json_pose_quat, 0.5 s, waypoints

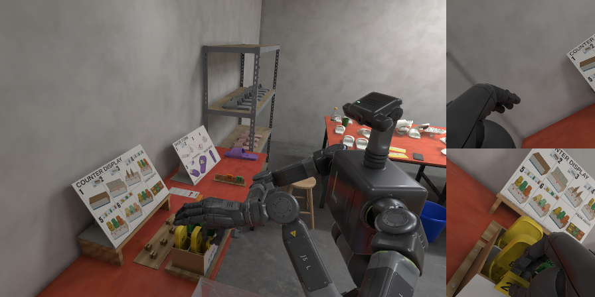R 534 9 153, 25 -6 -97, 93 -28 26, 6, tips 15 36 124, 23 57 125, 6 58 125, -10 43 56, -22 42 51. L 531 256 425, 57 -6 -82, -82 9 -57, 96, tips 15 12 123, 21 -106 124, 4 -106 125, -13 -107 122, -28 -104 102. Base. Camera 449 760 867, 5 -92 -40, -100 -6 2
{"right": {"position": [0.534, 0.009, 0.153], "rotation": [0.099, 0.796, 0.591, 0.083], "gripper": 0.006, "thumb": [0.015, 0.036, 0.124], "index": [0.023, 0.057, 0.125], "middle": [0.006, 0.058, 0.125], "ring": [-0.010, 0.043, 0.056], "little": [-0.022, 0.042, 0.051]}, "left": {"position": [0.531, 0.256, 0.425], "rotation": [0.201, -0.638, 0.709, -0.223], "gripper": 0.096, "thumb": [0.015, 0.012, 0.123], "index": [0.021, -0.106, 0.124], "middle": [0.004, -0.106, 0.125], "ring": [-0.013, -0.107, 0.122], "little": [-0.028, -0.104, 0.102]}, "base": [0.000, 0.000, 0.000]}

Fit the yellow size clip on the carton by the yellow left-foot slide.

{"right": {"position": [0.538, 0.008, 0.133], "gripper": 0.000, "thumb": [0.016, 0.046, 0.121], "index": [0.023, 0.052, 0.123], "middle": [0.006, 0.054, 0.124], "ring": [-0.011, 0.042, 0.056]}, "left": {"rotation": [0.201, -0.638, 0.709, -0.222]}}
